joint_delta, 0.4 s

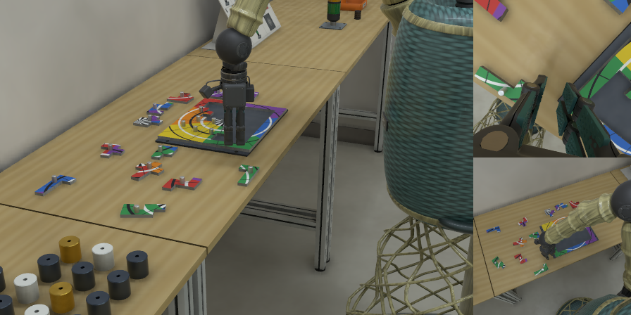R joints 153 1 19 128 -20 -28 31, 556 -85 71, 0 0 -100, 6 -100 0, 27. Torso joints 533. Base. Camera 484 1478 747, 4 -90 -43, -100 -4 -1

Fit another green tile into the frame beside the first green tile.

R478487599495433490405500 B500500500
